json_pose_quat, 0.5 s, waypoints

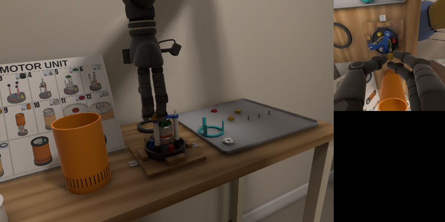R 548 -14 135, -1 -1 -100, -87 48 0, 5, tips 0 -16 176, 15 18 178, -15 4 174. Base. Camera 163 308 307, 68 -66 -32, -71 -70 -7
{"arm": {"position": [0.548, -0.014, 0.135], "rotation": [0.005, 0.508, -0.861, 0.001], "gripper": 0.005, "thumb": [0.000, -0.016, 0.176], "index": [0.015, 0.018, 0.178], "middle": [-0.015, 0.004, 0.174]}, "base": [0.000, 0.000, 0.000]}

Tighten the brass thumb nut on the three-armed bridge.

{"arm": {"position": [0.550, -0.016, 0.135], "rotation": [0.003, 0.285, -0.959, 0.002], "gripper": 0.007, "thumb": [0.000, -0.018, 0.176], "index": [0.015, 0.019, 0.178], "middle": [-0.015, 0.004, 0.173]}}
